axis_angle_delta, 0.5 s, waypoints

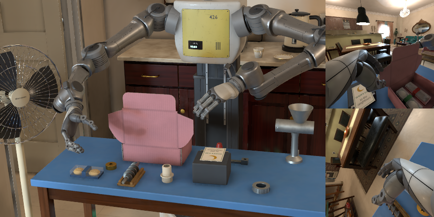R 907 -212 176, 42 88 -20, 63 -44 -64, 69, tips 12 9 134, 25 93 136, 7 94 135, -11 94 131. L 653 122 205, 14 -63 -77, -94 16 -30, 27, tips 15 -29 134, 25 -72 136, 7 -73 136, -11 -73 131. Base. Camera 2389 619 854, -89 -33 -33, -33 94 -4

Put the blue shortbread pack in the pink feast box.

right position: 1.2 -1.4 1.2; rotation: 0.82 0.26 -0.51 35.6; gripper: 6.9; thumb: 0.0 0.0 0.0; index: 0.0 0.0 0.0; middle: 0.0 0.0 0.0; ring: 0.0 0.0 0.0
left position: 3.6 1.0 1.5; rotation: -0.41 0.28 0.87 23.3; gripper: 2.8; thumb: 0.0 0.0 0.0; index: 0.0 0.0 0.0; middle: 0.0 0.0 0.0
base: 0.0 0.0 0.0
